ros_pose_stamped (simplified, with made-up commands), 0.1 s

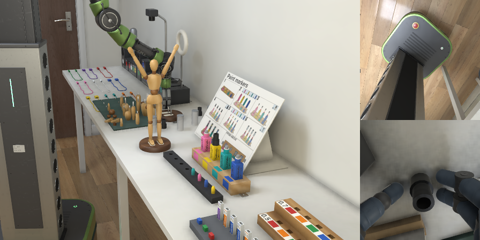R 253 -606 21, -7 -1 -100, -99 -13 7, 35, tips 0 -27 145, 12 25 146, -12 25 147. L 235 159 244, 0 0 -100, 57 -82 0, 126, tips 0 75 145, 12 -74 147, -12 -74 147. Base. Camera -1848 -592 697, 94 -4 -34, -4 -100 1
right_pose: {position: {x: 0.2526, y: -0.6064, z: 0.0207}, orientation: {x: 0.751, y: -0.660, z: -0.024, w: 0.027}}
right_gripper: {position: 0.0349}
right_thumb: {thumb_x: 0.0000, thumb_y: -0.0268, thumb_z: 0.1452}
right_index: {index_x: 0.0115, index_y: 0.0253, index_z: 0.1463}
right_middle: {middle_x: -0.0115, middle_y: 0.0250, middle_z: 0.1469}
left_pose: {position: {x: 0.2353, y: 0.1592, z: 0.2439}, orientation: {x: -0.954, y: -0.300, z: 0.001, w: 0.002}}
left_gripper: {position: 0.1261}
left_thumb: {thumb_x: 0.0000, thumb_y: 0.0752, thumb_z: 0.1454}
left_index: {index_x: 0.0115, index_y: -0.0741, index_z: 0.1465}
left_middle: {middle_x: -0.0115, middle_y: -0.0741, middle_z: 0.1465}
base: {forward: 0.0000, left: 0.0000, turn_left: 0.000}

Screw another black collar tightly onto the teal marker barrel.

right_pose: {position: {x: 0.2525, y: -0.6064, z: 0.0208}, orientation: {x: 0.751, y: -0.660, z: -0.024, w: 0.027}}
right_gripper: {position: 0.0135}
right_thumb: {thumb_x: 0.0000, thumb_y: -0.0166, thumb_z: 0.1452}
right_index: {index_x: 0.0115, index_y: 0.0151, index_z: 0.1463}
right_middle: {middle_x: -0.0115, middle_y: 0.0141, middle_z: 0.1461}
left_pose: {position: {x: 0.2352, y: 0.1592, z: 0.2439}, orientation: {x: -0.954, y: -0.300, z: 0.000, w: 0.001}}
base: {forward: 0.0001, left: 0.0000, turn_left: 0.000}
